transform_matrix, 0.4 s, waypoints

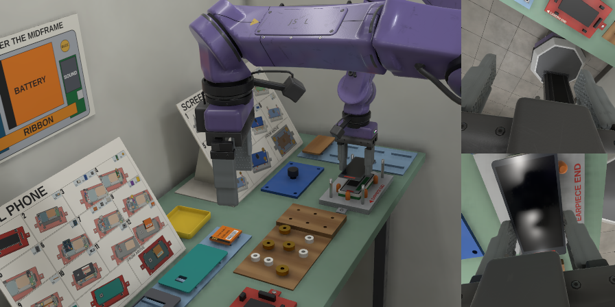R 366 -391 79, 0 -1 -100, -95 32 0, 57. L 517 278 394, 0 0 -100, 0 -100 0, 94. Base. Camera 328 1031 803, 22 -88 -43, -97 -21 -7
right matrix: -0.317 -0.948 -0.001 0.366 -0.948 0.317 -0.008 -0.391 0.009 -0.001 -1.000 0.079; gripper: 0.057
left matrix: 1.000 0.001 0.002 0.517 0.001 -1.000 -0.001 0.278 0.002 0.001 -1.000 0.394; gripper: 0.094
base: 0.000 0.000 0.000

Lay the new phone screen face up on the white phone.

right matrix: -0.318 -0.948 0.000 0.365 -0.948 0.318 -0.004 -0.389 0.004 -0.002 -1.000 0.050; gripper: 0.051
left matrix: 1.000 0.001 0.001 0.518 0.001 -1.000 0.000 0.277 0.001 0.000 -1.000 0.394
